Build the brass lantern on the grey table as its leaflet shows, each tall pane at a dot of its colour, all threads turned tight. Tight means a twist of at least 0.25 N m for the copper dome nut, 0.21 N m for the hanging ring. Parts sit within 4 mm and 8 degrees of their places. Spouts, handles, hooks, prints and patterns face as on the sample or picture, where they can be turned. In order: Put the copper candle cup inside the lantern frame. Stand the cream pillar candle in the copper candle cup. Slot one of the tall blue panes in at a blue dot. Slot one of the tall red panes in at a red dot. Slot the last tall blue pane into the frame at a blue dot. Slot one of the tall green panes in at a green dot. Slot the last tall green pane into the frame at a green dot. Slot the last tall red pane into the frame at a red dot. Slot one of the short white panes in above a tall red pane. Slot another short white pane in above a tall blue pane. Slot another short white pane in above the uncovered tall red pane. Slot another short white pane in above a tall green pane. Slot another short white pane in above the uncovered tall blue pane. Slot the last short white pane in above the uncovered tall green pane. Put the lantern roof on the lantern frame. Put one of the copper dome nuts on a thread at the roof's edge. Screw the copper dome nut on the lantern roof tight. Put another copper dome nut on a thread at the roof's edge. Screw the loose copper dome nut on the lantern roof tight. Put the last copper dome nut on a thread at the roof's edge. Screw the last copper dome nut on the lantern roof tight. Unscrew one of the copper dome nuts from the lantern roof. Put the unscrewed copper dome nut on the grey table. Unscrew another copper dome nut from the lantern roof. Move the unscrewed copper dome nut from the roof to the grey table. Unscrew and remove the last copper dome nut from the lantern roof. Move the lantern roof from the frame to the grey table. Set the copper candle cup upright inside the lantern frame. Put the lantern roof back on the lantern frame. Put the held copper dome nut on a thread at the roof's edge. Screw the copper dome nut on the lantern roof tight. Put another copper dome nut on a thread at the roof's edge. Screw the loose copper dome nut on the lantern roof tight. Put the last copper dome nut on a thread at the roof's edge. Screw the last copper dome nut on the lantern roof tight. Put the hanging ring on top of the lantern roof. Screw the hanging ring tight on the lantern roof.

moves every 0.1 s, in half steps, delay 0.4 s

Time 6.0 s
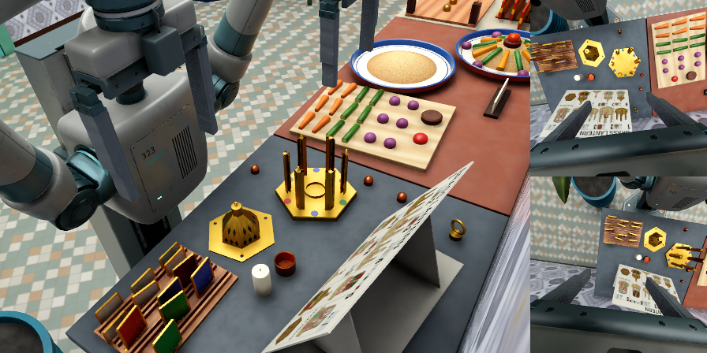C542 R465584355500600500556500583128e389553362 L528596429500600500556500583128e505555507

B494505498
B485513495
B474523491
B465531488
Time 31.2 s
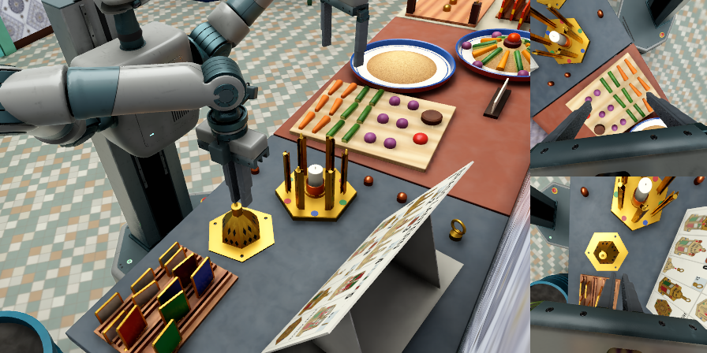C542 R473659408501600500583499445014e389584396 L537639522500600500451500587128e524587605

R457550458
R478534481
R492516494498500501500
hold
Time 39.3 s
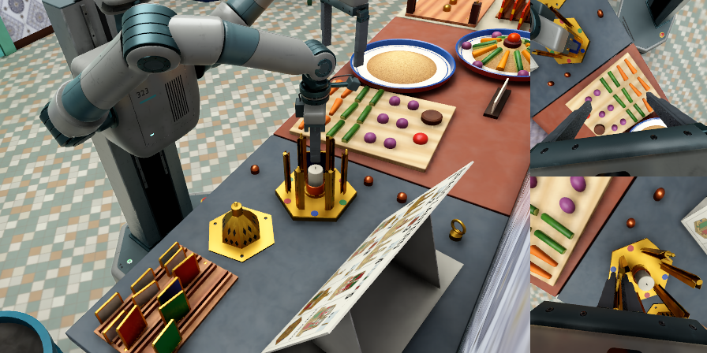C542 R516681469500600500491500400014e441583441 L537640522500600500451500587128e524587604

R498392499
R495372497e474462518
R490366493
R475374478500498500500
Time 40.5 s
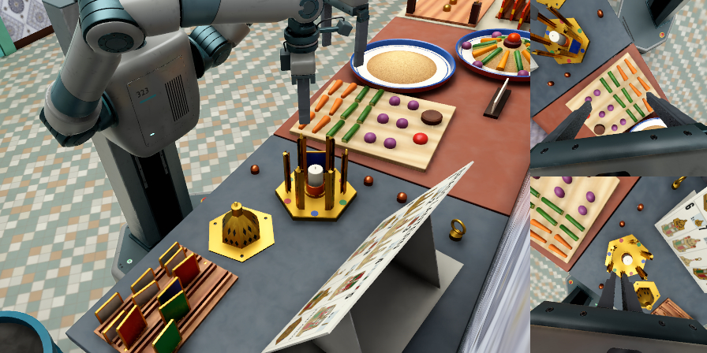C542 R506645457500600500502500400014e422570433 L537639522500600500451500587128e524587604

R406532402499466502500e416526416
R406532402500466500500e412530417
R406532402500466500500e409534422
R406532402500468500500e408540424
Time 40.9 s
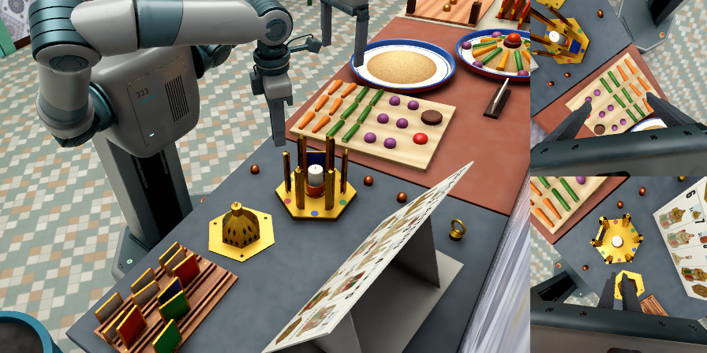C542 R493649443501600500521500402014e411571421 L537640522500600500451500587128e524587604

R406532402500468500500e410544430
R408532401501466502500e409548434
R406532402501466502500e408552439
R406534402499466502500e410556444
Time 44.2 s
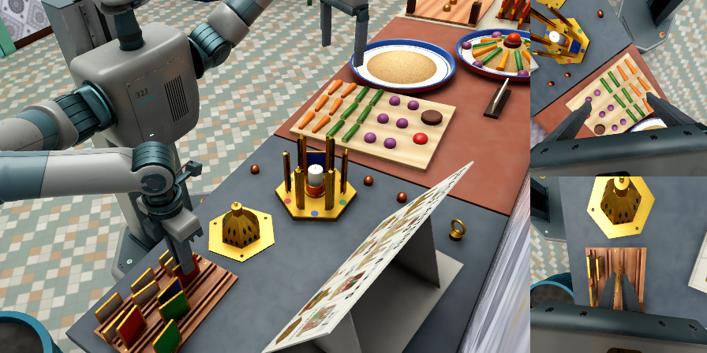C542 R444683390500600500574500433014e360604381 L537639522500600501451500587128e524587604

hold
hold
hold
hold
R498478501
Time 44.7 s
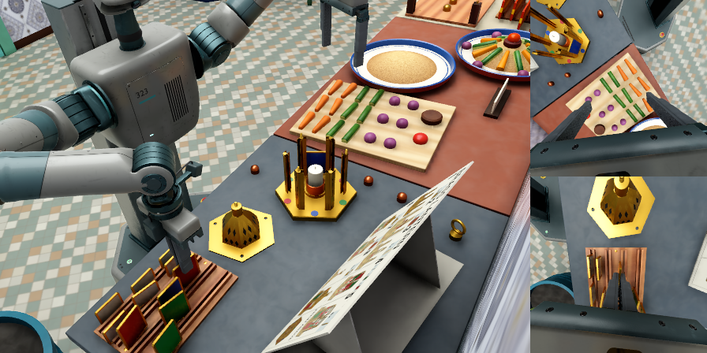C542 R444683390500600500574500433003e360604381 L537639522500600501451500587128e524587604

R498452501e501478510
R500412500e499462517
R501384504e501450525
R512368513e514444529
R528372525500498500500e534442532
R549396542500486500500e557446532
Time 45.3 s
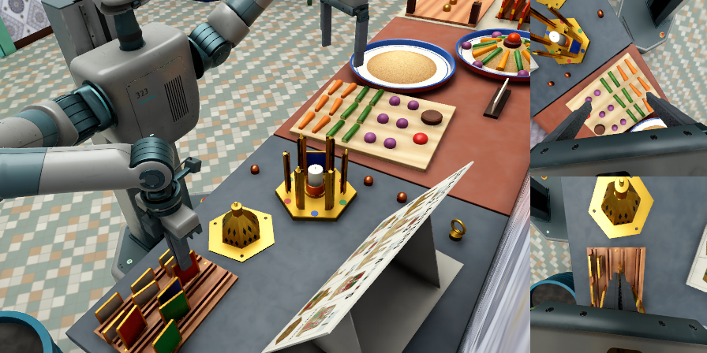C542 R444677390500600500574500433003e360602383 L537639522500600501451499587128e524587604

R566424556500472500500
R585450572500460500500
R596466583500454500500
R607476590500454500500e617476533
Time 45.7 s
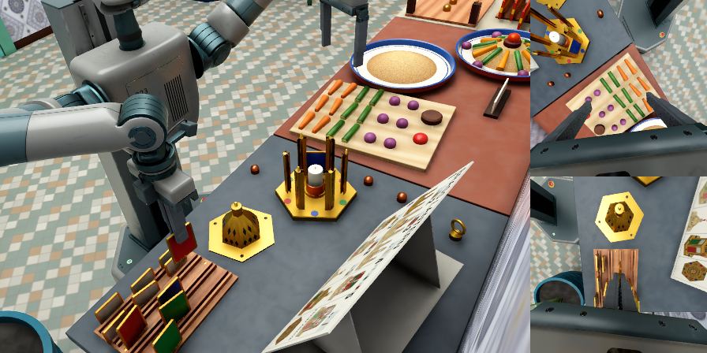C542 R448657393500600500575500434003e363592388 L537639522500600501451500587128e524587604

R610480594500454500500e622478541
R610482596499456498500e623482544
R610482596499456498500e622490549
R610484594501456498500e623496553
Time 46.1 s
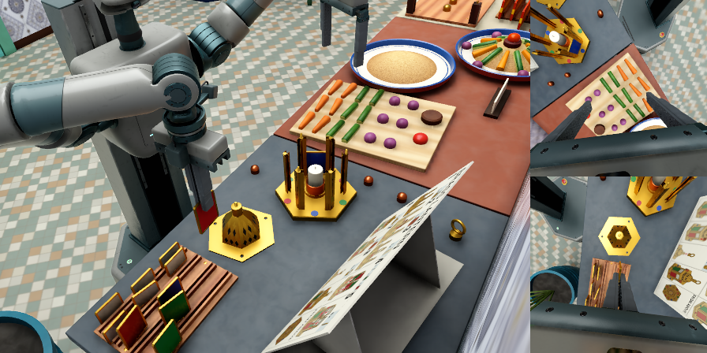C542 R461650404499600500587501451003e375588391 L537639522500600501451500587128e524587604

R611482593501456498500e623500559
R611482593501454498500e622506563
R611482593499456498500e622508572
R610484594499456498500e620514578
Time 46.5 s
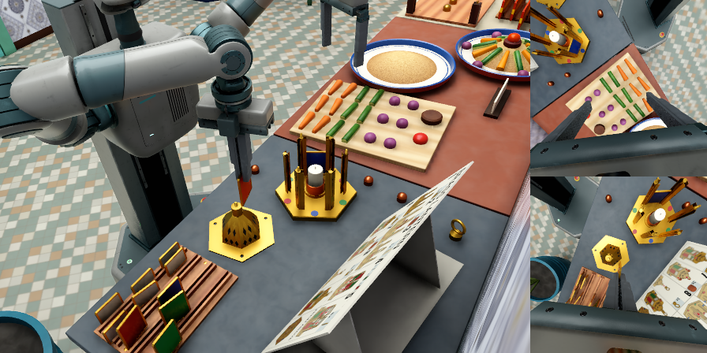C542 R482647421499600499597501478003e400584401 L537640522500600501451500587128e524587604

R610484594499456498500e618518587
R607484592499454498500e616524594
R607484590499454498500e612528601
R599492584499454498500e603532600
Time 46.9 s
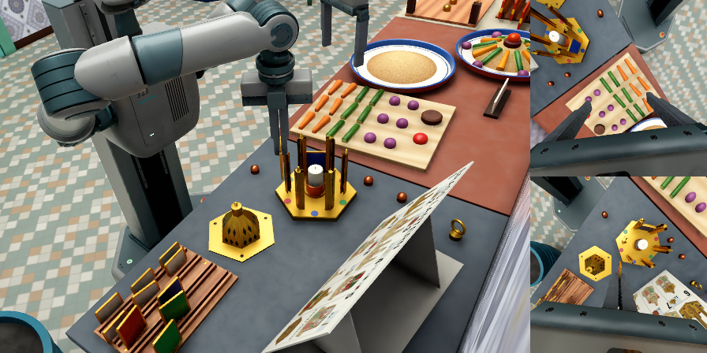C542 R501645436499600500600501503003e420585412 L537639522500600501451500587128e524587605

R586500576502458499500e591534595
R564512557500472500500e569534574
R544520539
R524518520499496498500
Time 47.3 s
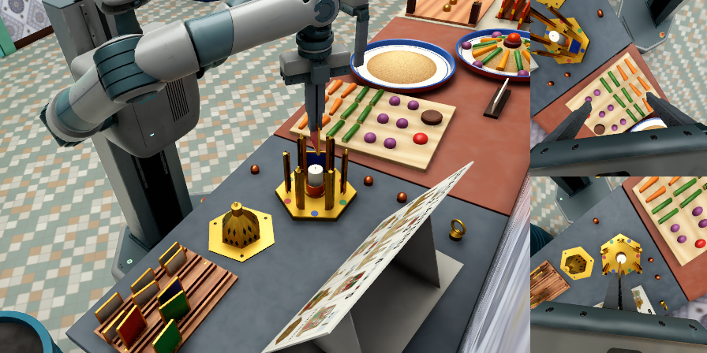C542 R517642450499600500597501526003e434588424 L537640522500600500451500587128e524587604

R509510510
hold
hold
hold
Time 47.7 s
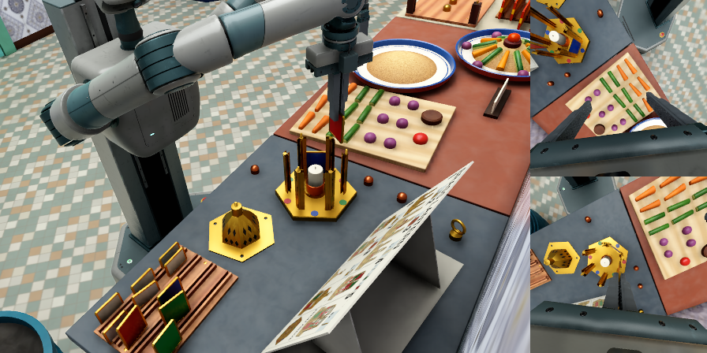C542 R528645459499600500591501541003e446592437 L537640522500600500451500587128e524587604

hold
hold
R496498499
R495498497
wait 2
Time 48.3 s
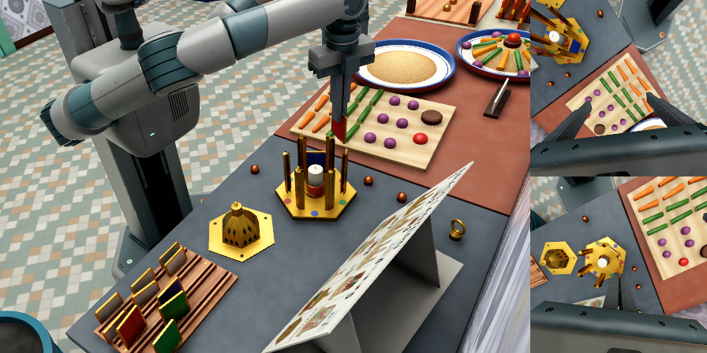C542 R529646460500600500591500541003e448594438 L537640522500600500451500587128e524587604

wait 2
R496510501
R498524501
R498534499
R498538499500498500500
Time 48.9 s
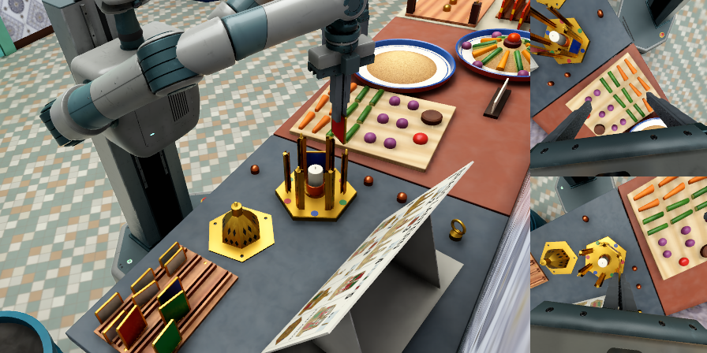C542 R529646460500600500591500541003e448593438 L537640522500600500451500587128e524587604

R498538499
R496546501
R496564499
R496584499
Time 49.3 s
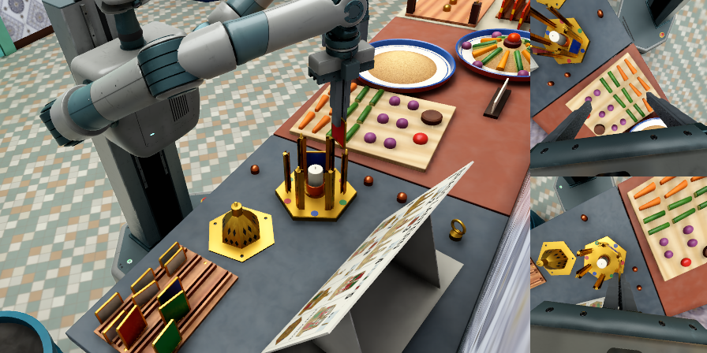C542 R529650460500600500591500541003e448595437 L537640522500600500451500587128e524587604

R498598499e505540474
R498602501
R498590501
R496572501
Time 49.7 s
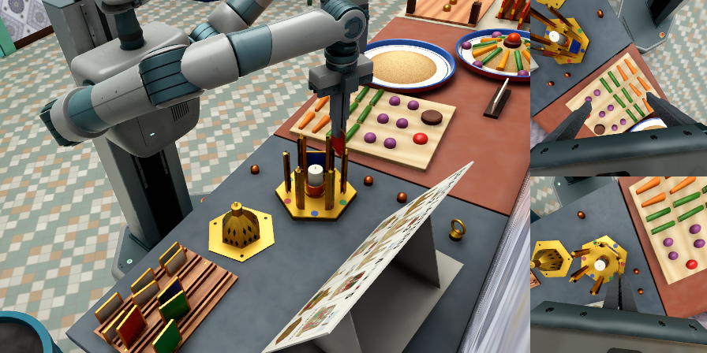C542 R529658460500600500591500541003e448598434 L537639522500600500451500587128e524587604

R496550499
R496534499
R498518501
hold
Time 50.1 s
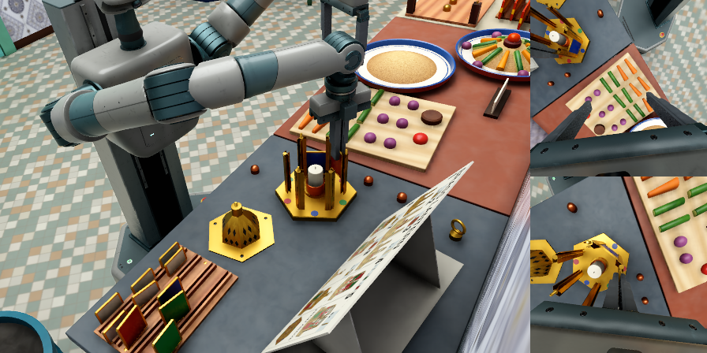C542 R529675460500600500591500541003e449604430 L537640522500600500451500587128e524587604

hold
hold
R496498499
hold
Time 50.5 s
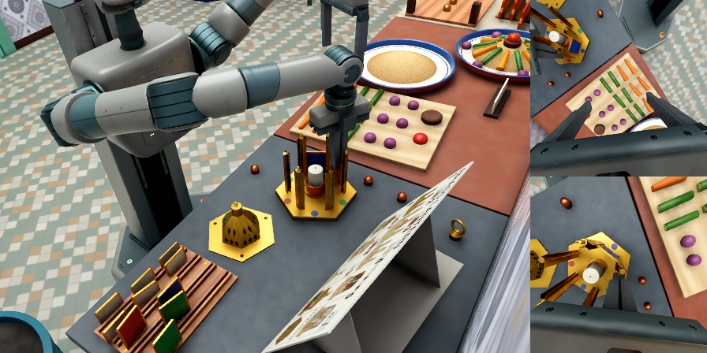C542 R529681460500600500591500541003e450608428 L537639522500600500451500587128e524587604

hold
R498498499499500498511
hold
hold
hold
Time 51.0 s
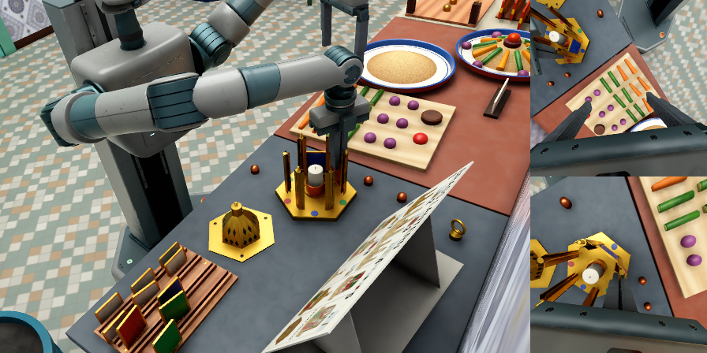C542 R529681460500600500591500541003e450608428 L537639522500600500451500587128e524587604

R496488501
R496468501
R498438501
R498404501
R496378499
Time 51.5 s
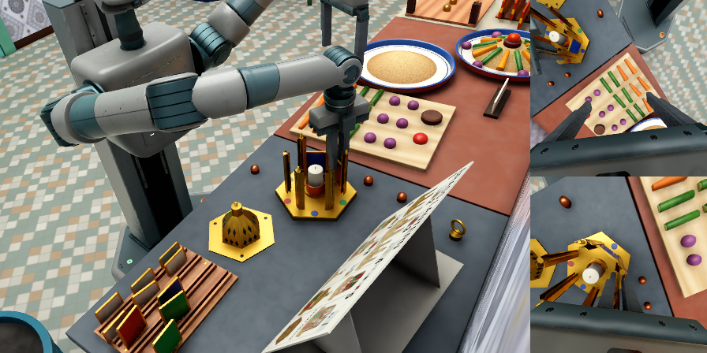C542 R529681460500600500591500541014e450607427 L537640522500600500451500587128e524587604

R491364496e491448536
R476370482500504500500e479444522
R457386464500508500500e464446498
R434416442500518500500e444452462
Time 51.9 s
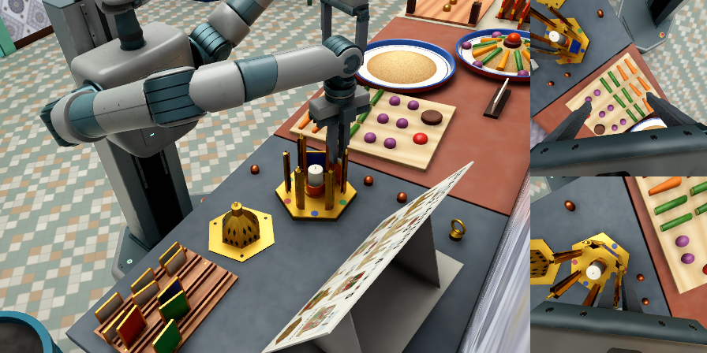C542 R529673460501600500591500541014e449604429 L537640522500600500451500587128e524587604

R416450422500528500500e425462432
R402482411502534501500e413472412
R397506407502536501500
R397518407501534502500
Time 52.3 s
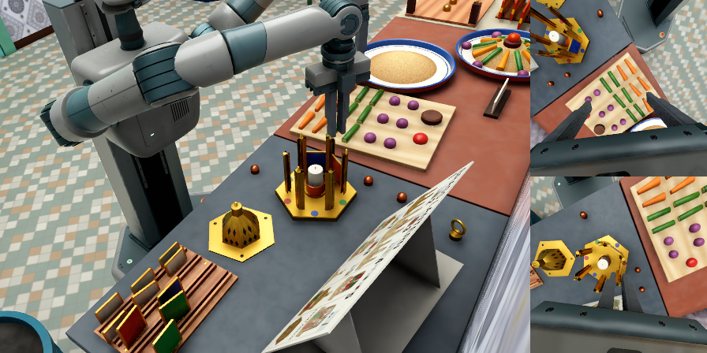C542 R526652458501600500592500540014e445595432 L537640522500600500451500587128e524587604

R395524407500534500500
R397526407500534500500
R395526407500534500500e398504425
R395526407501532502500e399506435
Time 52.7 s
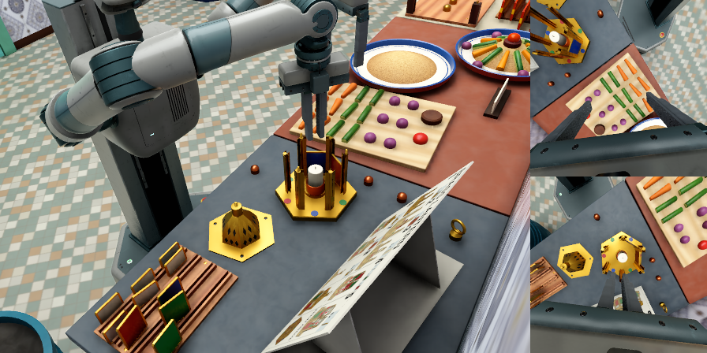C542 R512647444501600500597499524014e430589419 L537639522500600500451500587128e524587604

R397526407501532502500e398508441
R397526407501532502500
R397526407500532500500
R396526405500532500500
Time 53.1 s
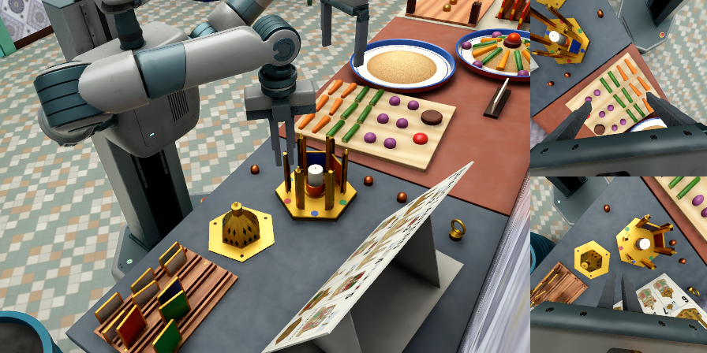C542 R496651428501600500600499504014e413589404 L537640522500600500451500587128e524587605

R396526405500532500500e396524457
R397526407501534502500
R397524407501534502500
R395526409501534502500
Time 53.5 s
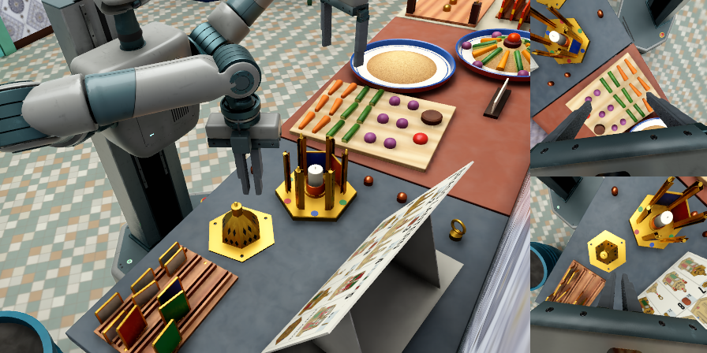C542 R479656413501600500599499486014e395590394 L537639522500600500451500587128e524587605

R397528407498534501500e401536474
R400532410498534501500e407536479
R405540415498532501500e414538483
R422546431501526502500e431540484
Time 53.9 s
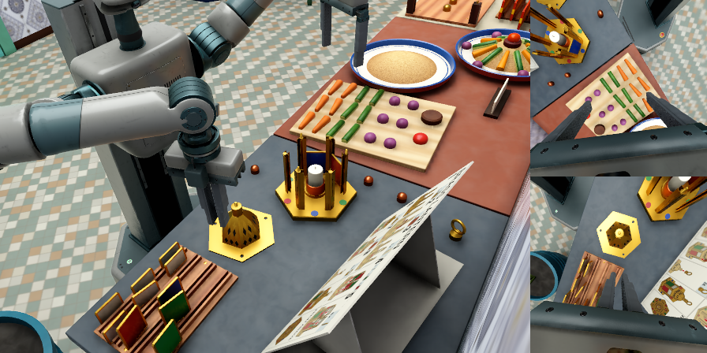C542 R462660397501600500595499467014e377595387 L537639522500600500451500587128e524587605

R445548451e455536488
R470538473
R487522489498502501500
hold
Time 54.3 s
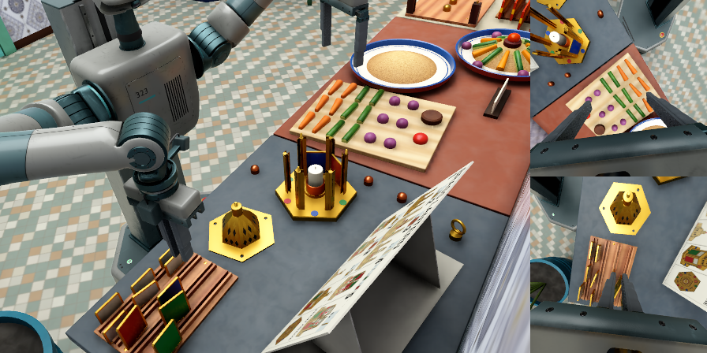C542 R446666382501600500586499450014e360601383 L537639522500600500451500587128e524587605

hold
hold
hold
hold
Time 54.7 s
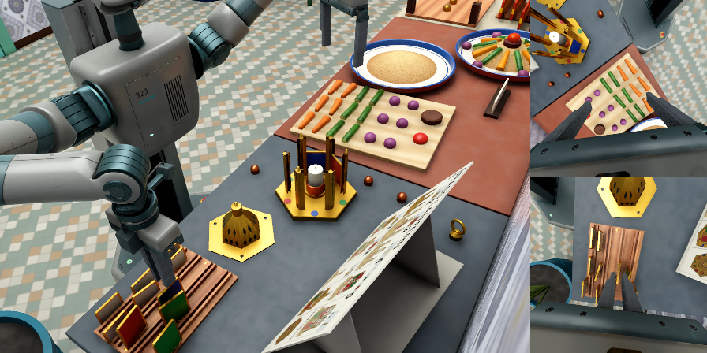C542 R439673375500600500583500444014e354606381 L537639522500600501451499587128e524587604

hold
R501498504
hold
hold
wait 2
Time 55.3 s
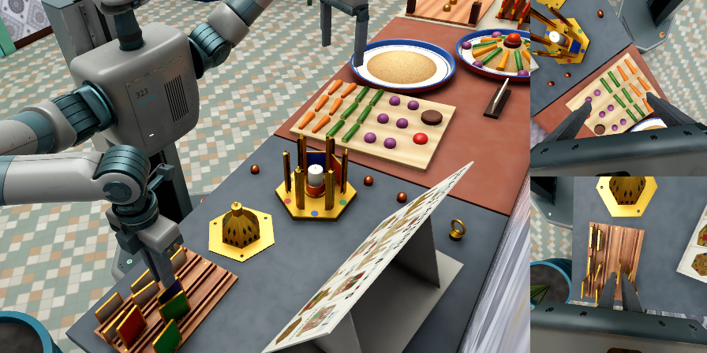C542 R439673375500600500583500444014e354606381 L537639522500600501451500587128e524587604

R498508501
R496520499
R496538499
R496550499
R498548501
R501538502
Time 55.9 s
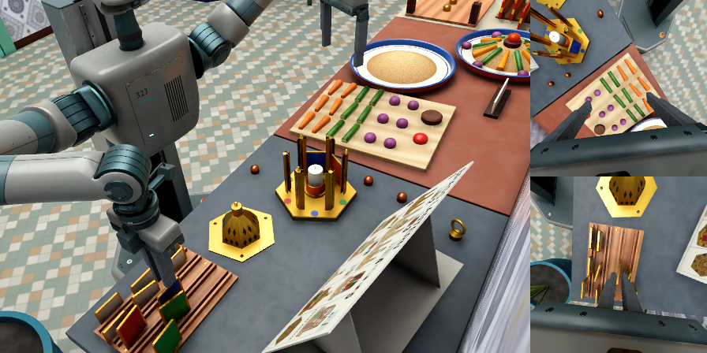C542 R439673375500600500583500444014e354606381 L537639522500600501451500587128e524587604

R501522502
hold
hold
hold
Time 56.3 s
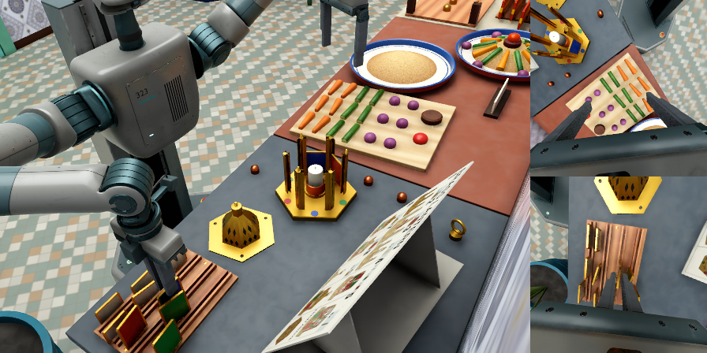C542 R439680375500600500583500444014e354609380 L537639522500600501451500587128e524587604

R498498501500500500486
hold
hold
hold
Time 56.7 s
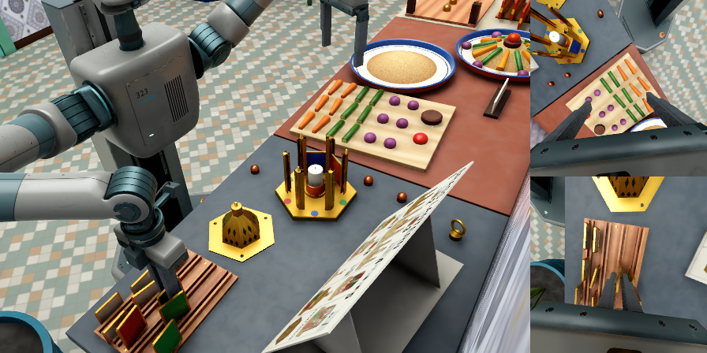C542 R439683375500600500583500444014e354611379 L537639522500600501451500587128e524587604

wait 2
R499478502
R499452502e504478507
R499412502e504462515
R501384504e510450520
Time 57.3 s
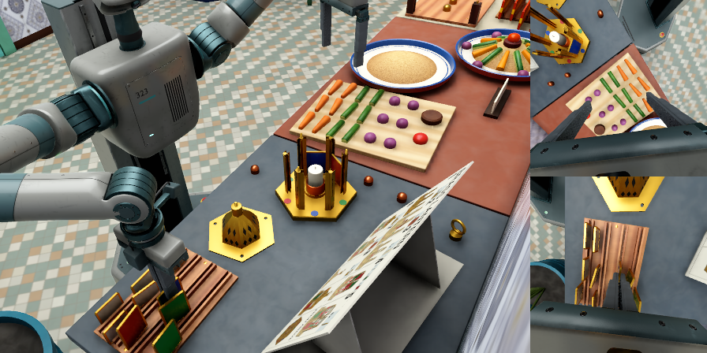C542 R439683375500600500583500444003e354611379 L537639522500600501451500587128e524587604

R517374516e525442524
R533380530500502500500e544438525
R553408547501516502500e561440526
R569434560500532500500e574444527
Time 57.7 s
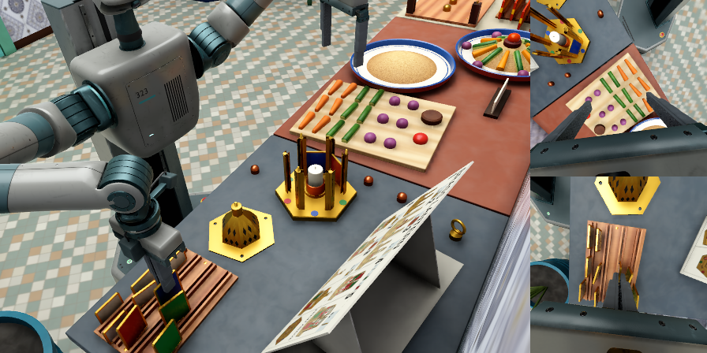C542 R439675375500600500583500444003e353608380 L537639522500600501451500587128e524587604

R585456574500542500500e587446529
R596466583500546500500e597448535
R605472591500548500500e607448540
R608476594500548500500e611452548
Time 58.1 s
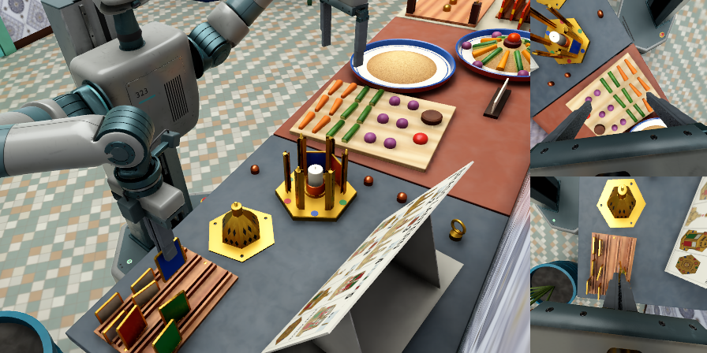C542 R445657380500600500580500440003e358598384 L537639522500600501451500587128e524587604

R610476596499546498500e613456553
R610476596501546498500e612460558
R610476596501546498500e612464564
R610476594501546498500e613468570
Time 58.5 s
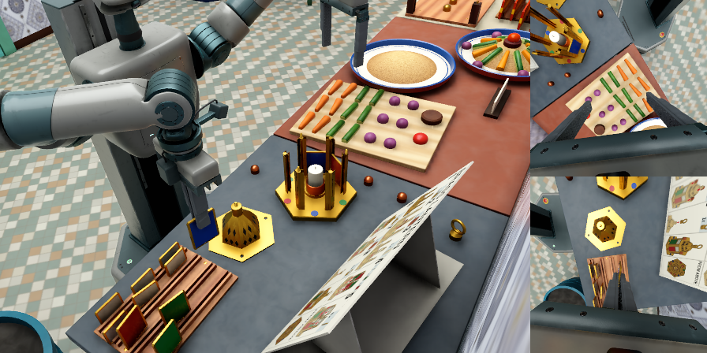C542 R463651395499600500559500419003e378587392 L537639522500600501451500587128e524587604

R610476594499546498500
R610476594499546498500
R607478592499546498500
R605480591499546498500
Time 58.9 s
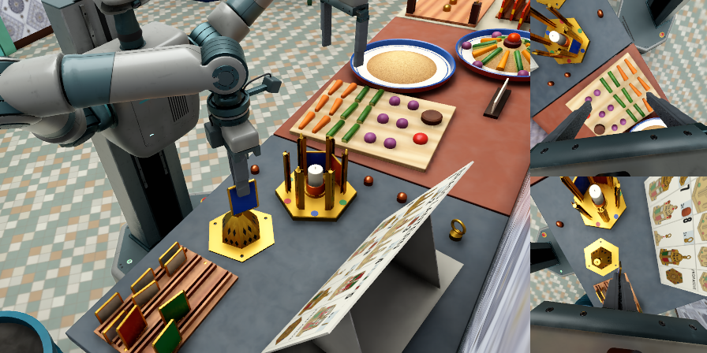C542 R479647409499600500539500408003e392581400 L537639522500600501451500587128e524587604

R594486582499546498500e599498584
R583494572499542498500e586504577
R563508555499530498500e566510558
R544518539
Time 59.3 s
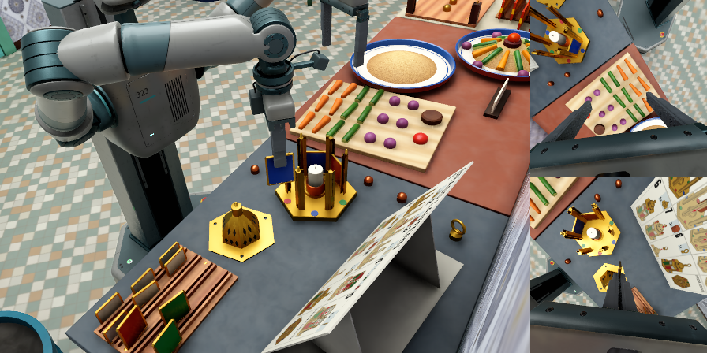C542 R498644424499600500513500401003e411578413 L537640522500600501451500587128e524587604

R525516522
R509510510
hold
R496498501
